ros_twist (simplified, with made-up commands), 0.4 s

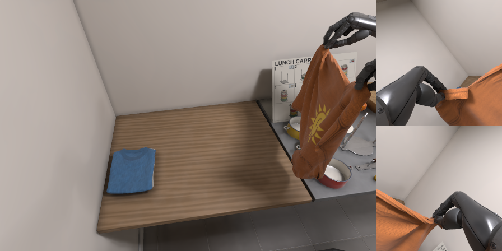R 558 -266 456, 64 12 -76, 75 13 65, 0, tips 13 40 125, 23 45 124, 6 52 126, -10 43 56, -22 42 51. L 448 -4 493, 60 13 -79, -77 -16 -61, 0, tips 14 -36 125, 25 -47 125, 7 -50 127, -10 -43 56, -22 -41 51. Base. Camera 501 529 764, 46 -56 -69, -80 -60 -4

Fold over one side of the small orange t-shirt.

right_twist: {linear: {x: 0.001, y: 0.004, z: 0.000}, angular: {x: 0.00, y: 0.00, z: 0.00}}
right_gripper: {position: 0.000}
right_thumb: {thumb_x: 0.000, thumb_y: 0.000, thumb_z: 0.000}
right_index: {index_x: 0.000, index_y: 0.000, index_z: 0.000}
right_middle: {middle_x: 0.000, middle_y: 0.000, middle_z: 0.000}
right_ring: {ring_x: 0.000, ring_y: 0.000, ring_z: 0.000}
right_little: {little_x: 0.000, little_y: 0.000, little_z: 0.000}
left_twist: {linear: {x: 0.001, y: 0.004, z: 0.000}, angular: {x: 0.00, y: 0.00, z: 0.00}}
left_gripper: {position: 0.000}
left_thumb: {thumb_x: 0.000, thumb_y: 0.000, thumb_z: 0.000}
left_index: {index_x: 0.000, index_y: 0.000, index_z: 0.000}
left_middle: {middle_x: 0.000, middle_y: 0.000, middle_z: 0.000}
left_ring: {ring_x: 0.000, ring_y: 0.000, ring_z: 0.000}
left_little: {little_x: 0.000, little_y: 0.000, little_z: 0.000}
cmd_vel: {linear: {x: -0.010, y: -0.020}, angular: {z: 0.026}}
